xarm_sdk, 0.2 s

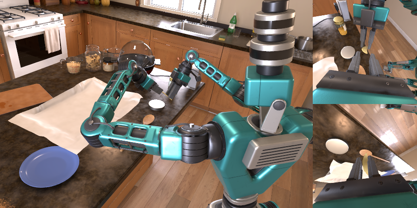R 525 109 132, -11 45 -89, -99 -9 8, 20. L 502 186 182, 27 -72 -64, -96 -27 -9, 29. Camera -408 508 700, 80 -29 -53, -28 -96 9
right.set_servo_cartesian([525.1, 108.7, 132.1, 174.9, 27.1, -87.2])
right.set_gripper_position(182)
left.set_servo_cartesian([502.3, 185.5, 182.3, -172.2, -49.9, -80.1])
left.set_gripper_position(260)

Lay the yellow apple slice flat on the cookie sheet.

right.set_servo_cartesian([525.2, 108.4, 132.1, 174.9, 27.1, -87.2])
right.set_gripper_position(178)
left.set_servo_cartesian([512.2, 158.6, 171.2, -171.4, -50.6, -80.8])
